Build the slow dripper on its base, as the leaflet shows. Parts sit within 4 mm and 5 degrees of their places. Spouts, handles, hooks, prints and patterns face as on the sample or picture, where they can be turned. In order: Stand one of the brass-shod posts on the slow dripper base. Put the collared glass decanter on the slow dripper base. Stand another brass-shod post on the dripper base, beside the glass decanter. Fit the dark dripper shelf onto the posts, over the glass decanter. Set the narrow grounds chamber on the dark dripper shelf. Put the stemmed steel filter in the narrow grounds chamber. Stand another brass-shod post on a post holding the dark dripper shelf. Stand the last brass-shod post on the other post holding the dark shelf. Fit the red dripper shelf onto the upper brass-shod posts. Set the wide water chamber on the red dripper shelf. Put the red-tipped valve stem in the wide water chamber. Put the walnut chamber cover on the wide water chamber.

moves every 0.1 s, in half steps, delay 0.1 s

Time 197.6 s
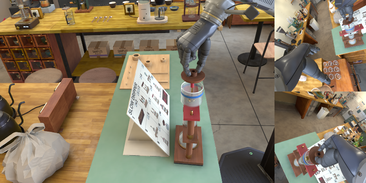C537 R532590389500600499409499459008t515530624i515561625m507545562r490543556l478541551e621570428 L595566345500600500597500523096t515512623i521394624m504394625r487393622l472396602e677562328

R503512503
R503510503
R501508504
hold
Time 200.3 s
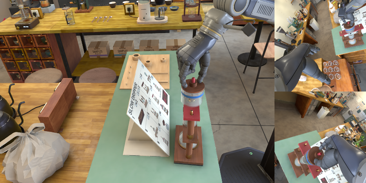C537 R532599388499600500409499459022t515520624i515573625m507543570r490540561l478540555e623575428 L595566345500600500597500523096t515512623i521394624m504394625r487393622l472396602e677562328

R503496503t500502500m499501504r500500505l501499504
R503486503t500508499i501495499m500501501r500500503l500500501
R503474503t500513498i501490498m500500497r500501499l500501498
R501458504t500512498i501490498r500500497l501500497
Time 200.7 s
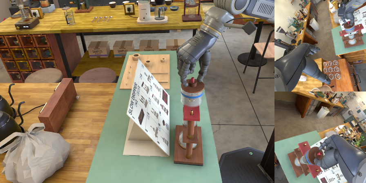C537 R532596388499600500409499459013t515527623i516568624m506544572r490540564l479540558e622574428 L595566345500600500597500523096t515512623i521394624m504394625r487393622l472396602e677562328

R498450504t499496501i499504501m500500502r500500502l500500502
R494456511i499506502m500500502r500500502l500499503
R487466521t500489502i499508501m500500502r500500502l500500502
R472478537t500485501i499512500m500500502r500500501l500500501
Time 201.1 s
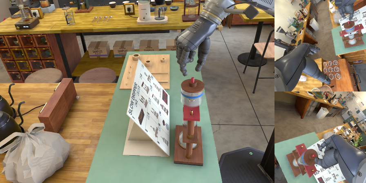C537 R530587390499600500409499459018t515524624i515571626m506543573r490540565l479539559e619569428 L595566345500600500597500523096t515512623i521394624m504394625r487393622l472396602e677562328

R456488552t501481500i500518500e466486505
R443498565t500485500e457488507
R439504569i500508500e454492510
R444506566e453496511
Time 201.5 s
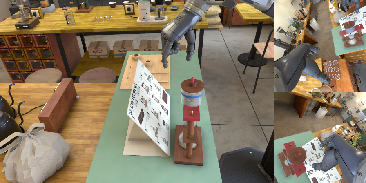C537 R520586401499600500409499459044t515506625i515588626m506543574r490540566l478539560e614567429 L595566345500600500597500523096t515512623i521394624m504394625r487393622l472396602e677562328

R454504557e459496512
R469502540e470496509
R482500525500500500500
R492500515
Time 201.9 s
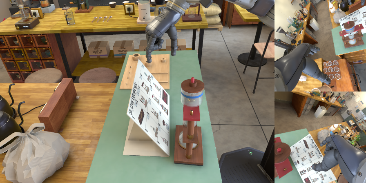C537 R510588411499600500409499459047t515504625i515589626m506543574r490540566l478539560e605566431 L595566345500600500597500523096t515512623i521394624m504394625r487393622l472396602e677563328

R497500508
hold
hold
hold
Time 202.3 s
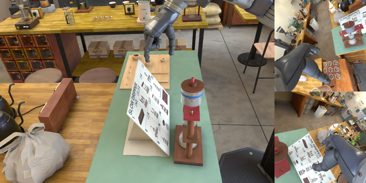C537 R510588412499600500409499459047t515504625i515589626m506543574r490540566l478539560e604566431 L595566345500600500597500523096t515512623i521394624m504394625r487393622l472396602e677563328

hold
hold
hold
hold
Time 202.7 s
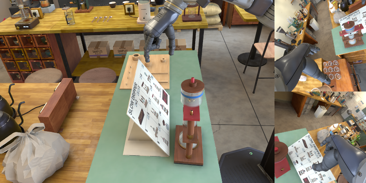C537 R510588412499600500409499459047t515504625i515589626m506543574r490540566l478539560e604566431 L595566345500600500597500523096t515512623i521394624m504394625r487393622l472396602e677563328

hold
hold
hold
hold
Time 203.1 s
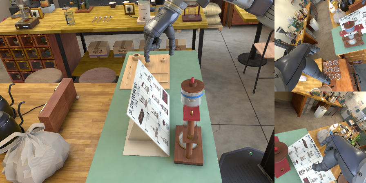C537 R510588412499600500409499459047t515504625i515589626m506543574r490540566l478539560e604566431 L595566345500600500597500523096t515512623i521394624m504394625r487393622l472396602e677563328

done
